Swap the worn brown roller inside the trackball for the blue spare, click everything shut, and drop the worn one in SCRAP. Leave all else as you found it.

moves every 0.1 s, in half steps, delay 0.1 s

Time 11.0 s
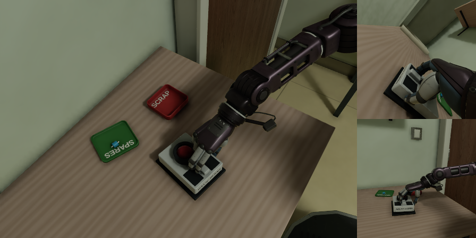C554 R507654329473594481433468434053t513505605i520571605m505571605r492533550l482533545e589607386

R501496497
R501484497e499486503
R502468496r500501499l500501499
R502448496
R503436498
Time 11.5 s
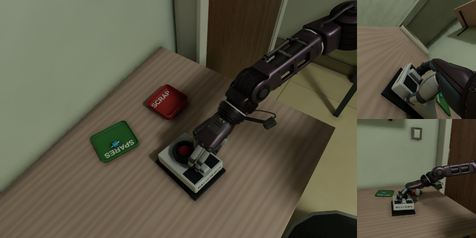C554 R506651329473594481433468434053t513505605i520571605m505571605r492533549l482534544e589604386

R502440499
R502454499i499486499r500501499
R501476497
R501490497
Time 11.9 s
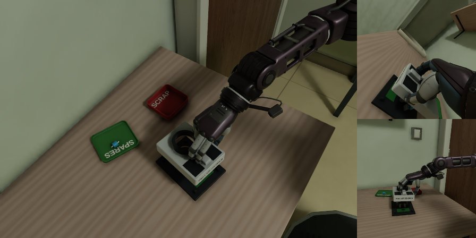C554 R507640329473594481433468433053t513505605i520571605m505571605r492534548l482535543e590599388

hold
Rr499501500
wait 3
R508498509
R518498524
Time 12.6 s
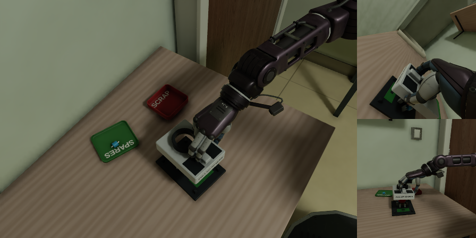C554 R507639329473594481433468433053t513505605i520571605m505571605r491536547l482535543e590598388

R530498545
R540498560502500499500e551496532
R547498576e563496536
R552500583502500499500
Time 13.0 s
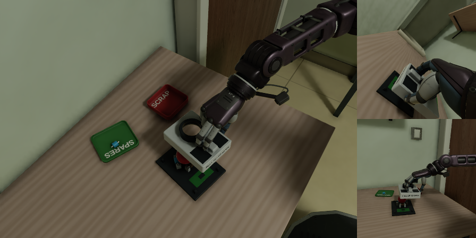C554 R512639337473595482433468433053t513505605i520571605m505571605r491536547l482535543e597599392

R550502580502500499500
R545506569
R534520552502500499500
R524536535
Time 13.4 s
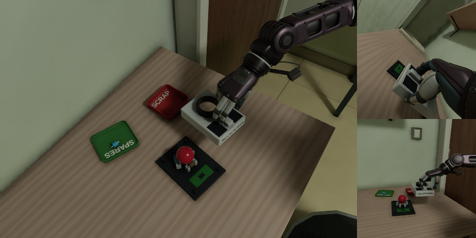C554 R522639354474595483432469433053t513505605i520571605m506571605r491536547l482535543e610600398

R511554517502500499500
R503562505
R502556499
R502542499e498514497
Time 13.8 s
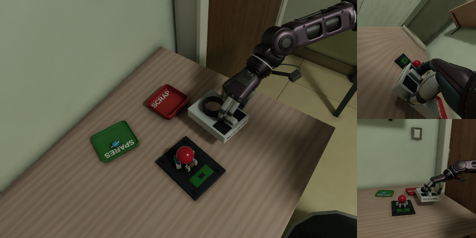C554 R525649359474595483432470433053t513505605i520571605m506571605r491536547l482535543e614604399

R502532499
R501524497
hold
R501504497t501521498i499490500m499491499
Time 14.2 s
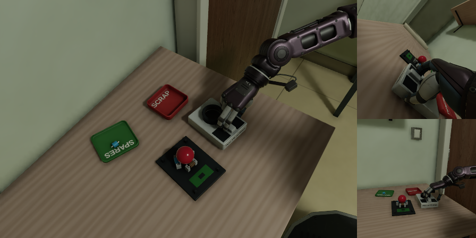C554 R525657359474595483432470433053t513505605i520571605m506571605r491536547l482535543e613607398

Rt500507500i500497500m500497500
Rt500499500i500501500m500501500
Rt500497500i500503500m500503500
Rt500495500i500505500m500505500
Rt500495500i500507500m500507500r500500501l500500501
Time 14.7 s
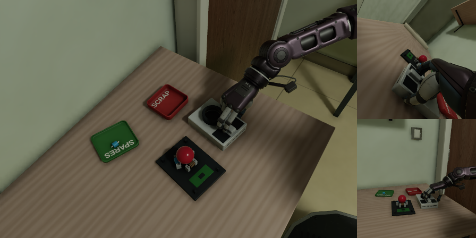C554 R525657359474595483432470433058t512503605i520573605m505573605r491536547l482535543e613607398

Rt500497500i500505500m500505500r500498505l500498505
Rt501500500i500502500m500502500r500499504
Rt500501500l500499502
Rr500500502l501500501
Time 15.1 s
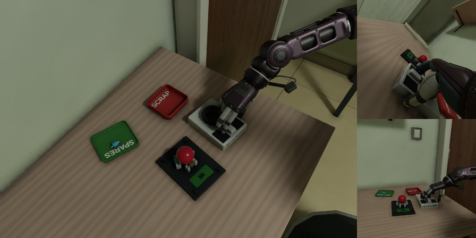C554 R525657359474595483432470433068t513499605i520579605m505579605r491534551l481533547e613607398

Rl501500501
Rl501499502
Rr500500502l500500501
Rl500500502
R501490497r500500502
R501474497
R498454497503498501500
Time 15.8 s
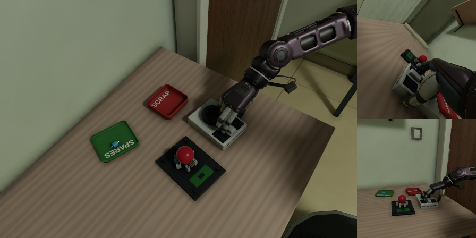C554 R525657359474595483432470433067t513499605i520579605m505579605r491534555l482533550e613607398

R495436492504498502500
R487434482508494505500t500504500i500495500m500495500
R479450473512490504500
R469470461517484508500t500502500i500499500m500499500
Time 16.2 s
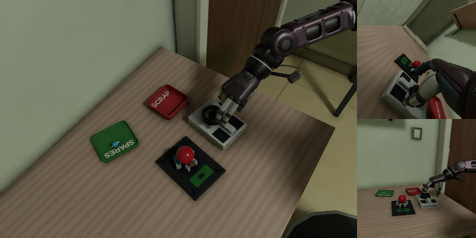C554 R524646358473595486434471431065t513500605i520578605m505578605r491534555l482533550e612602399

R459486453522478510500t500507500i500497500m500497500l501500499e445484480
R453494447525476510500t500501500i500499500m500499500l501500500
R451498443526474512500t500507500i500496500m500496500r500500499l500500499
R452498442527474514500t500499500i500501500m500501500r500500501l500500501
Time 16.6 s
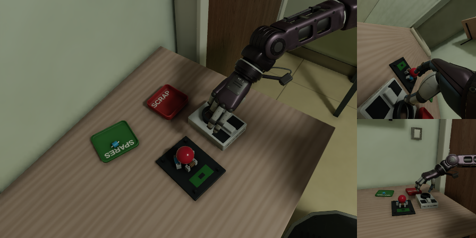C554 R516642349469595495446478419056t513506605i520574605m505574605r491534555l482533550e601599395

R452496442527474514500i500501500m500501500l500501500
R454496444526476512500t500497500r500500501l501500500
R457498449523478511500
R465498458521482511500
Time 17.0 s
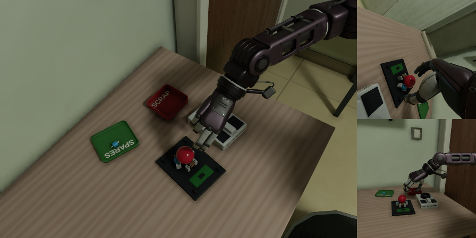C554 R505641339461592506463491408056t513505605i520574605m505574605r491534556l482533550e588598387

R474498469517486508500
R486498481510492505500
R494498490
hold
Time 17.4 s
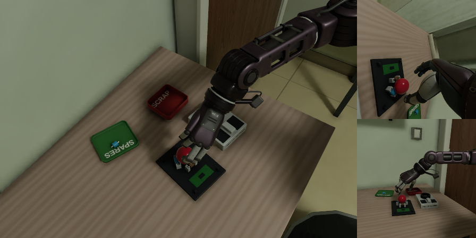C554 R499641333455588513473500404057t513505605i520574605m505574605r491534556l483533550e581598381

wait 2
Rt500499500i499501500m500499500
Rt500496500i498505500m499490498
Rt500491500i496510500m499472484
Rt500487499i495512499m499466469
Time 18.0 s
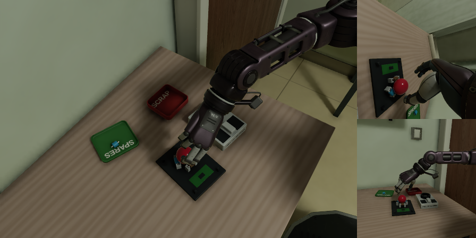C554 R499641332454588513473500404058t513503605i519577606m505569604r491534556l483533550e581598380

Rt500489499i495508499m500473465
Ri496505498m501488475
Rt500497499i498502499m501497486
Rm501500493
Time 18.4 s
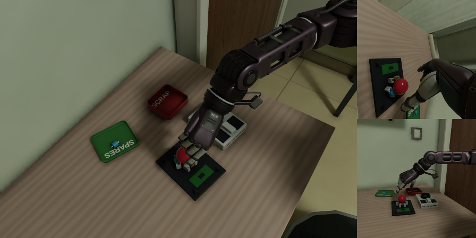C554 R499641332454588513473500404059t513491603i513587604m505536567r491534556l483533550e581598380

hold
hold
hold
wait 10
R496514500t500504501i500498501e495500496
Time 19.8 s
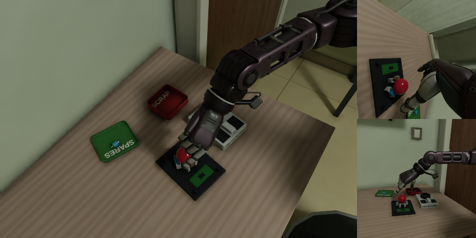C554 R499641332454588513473500404060t512489603i513588604m505537562r491534556l483533550e581598380

R488528503t500515501i500488501
R485536502t500509501
R487538501t500511500i500488500
R491536501t500512500i500490500
